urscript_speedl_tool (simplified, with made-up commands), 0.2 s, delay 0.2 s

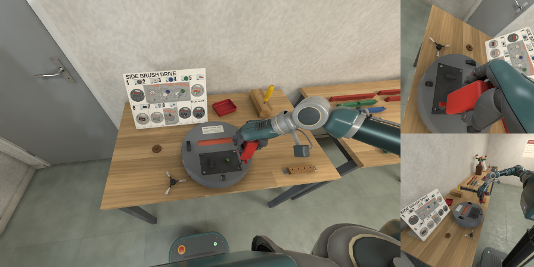R 162 466 274, 0 100 0, -96 0 27, 35, tips 3 20 123, 21 66 125, 5 73 125, -13 68 122, -28 65 110. Base. Camera 1492, 0 81 59, 100 0 0

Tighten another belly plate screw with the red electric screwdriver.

speedl(in_tool([0.002, -0.001, -0.002, -0.01, 0.00, -0.71]), a=5)
rq_move(198)
set_thumb([-0.005, -0.022, 0.017])
set_index([0.000, 0.007, 0.002])
set_middle([-0.001, 0.005, 0.003])
set_ring([0.000, 0.000, 0.000])
set_little([0.000, 0.000, 0.000])
set_base([0.000, 0.000, 0.00])
